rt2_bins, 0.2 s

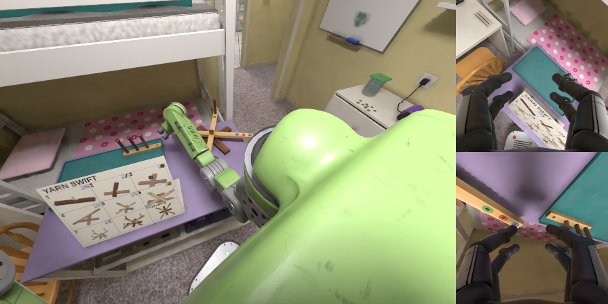R 727 -323 143, 59 -4 -81, 5 100 -1, 46, tips 18 -31 147, 18 31 147, -18 31 146, -18 -31 146. L 723 192 481, 57 0 -82, 20 -97 14, 65, tips 18 40 146, 18 -41 146, -18 -41 147, -18 41 146. Base. Head -50 52. Camera 83 -58 749, 39 -47 -79, -77 -64 0

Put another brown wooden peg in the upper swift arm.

0 147 161 121 130 118 152 162 128 128 128 128 128 128 128 128 128 128 128 128 128 128 128 128 128 128 123 128 128 128 128 128 128 128 128 128 128 128 128 128 128 128 128 128
